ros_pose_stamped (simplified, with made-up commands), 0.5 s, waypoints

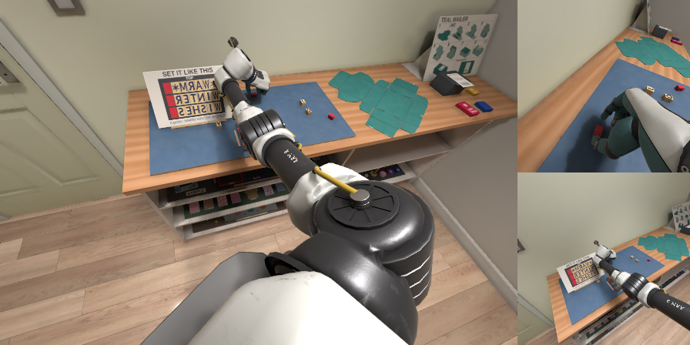R 599 -632 49, 37 -17 -91, -41 -91 1, 19, tips 15 23 124, 15 71 125, 6 43 74, -10 40 66, -21 39 60. Base. Head -47 52. Camera 91 -60 567, 34 -45 -83, -73 -68 7
pose: {position: {x: 0.5990, y: -0.6324, z: 0.0487}, orientation: {x: 0.957, y: -0.204, z: 0.203, w: 0.046}}
gripper: {position: 0.0191}
thumb: {thumb_x: 0.0146, thumb_y: 0.0229, thumb_z: 0.1243}
index: {index_x: 0.0151, index_y: 0.0705, index_z: 0.1255}
middle: {middle_x: 0.0062, middle_y: 0.0434, middle_z: 0.0743}
ring: {ring_x: -0.0100, ring_y: 0.0404, ring_z: 0.0661}
little: {little_x: -0.0211, little_y: 0.0388, little_z: 0.0598}
base: {forward: 0.0000, left: 0.0000, turn_left: 0.000}
head: {pan: -0.821, tilt: 0.909}

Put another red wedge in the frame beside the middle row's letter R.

pose: {position: {x: 0.5995, y: -0.6316, z: 0.0321}, orientation: {x: 0.956, y: -0.207, z: 0.203, w: 0.046}}
gripper: {position: 0.0195}
thumb: {thumb_x: 0.0144, thumb_y: 0.0227, thumb_z: 0.1243}
index: {index_x: 0.0153, index_y: 0.0705, index_z: 0.1255}
middle: {middle_x: 0.0061, middle_y: 0.0436, middle_z: 0.0746}
ring: {ring_x: -0.0100, ring_y: 0.0405, ring_z: 0.0661}
little: {little_x: -0.0209, little_y: 0.0387, little_z: 0.0598}
base: {forward: 0.0000, left: -0.0001, turn_left: 0.000}
